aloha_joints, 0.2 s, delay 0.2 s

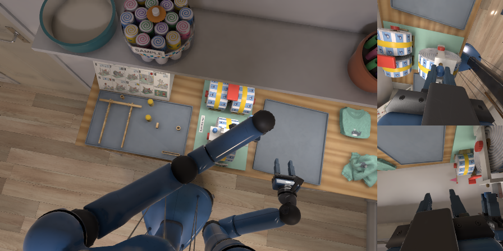R joints 59 -7 134 48 -86 132, 411 -449 302, 87 -1 -50, -3 100 -7, 46. L joints -49 62 45 0 -107 -40, 508 -278 320, 0 0 -100, -100 -1 0, 20. Torso joints 837. Base. Camera 276 -62 1312, 22 4 -98, 18 -98 0
[-0.856, 1.090, 0.777, -0.002, -1.867, -0.701, 0.22, 1.032, -0.131, 2.332, 0.831, -1.495, 2.298, 0.49, 0.837, 0.000, 0.000, 0.000]

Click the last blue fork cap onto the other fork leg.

[-0.858, 1.069, 0.794, 0.000, -1.865, -0.698, 0.00, 1.032, -0.131, 2.333, 0.831, -1.495, 2.298, 0.49, 0.837, 0.000, 0.000, 0.000]
